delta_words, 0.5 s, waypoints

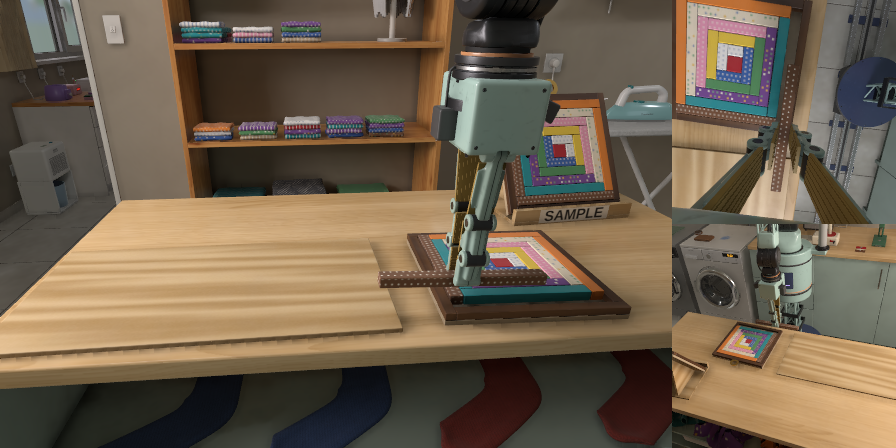R 171 284 517, -2 100 0, 6 1 -100, 18. Base. Camera 371, 0 40 92, 100 0 0

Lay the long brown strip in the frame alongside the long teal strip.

R right 103 down 18 away 11 cw 1 tipright 1 close 8 B500499500
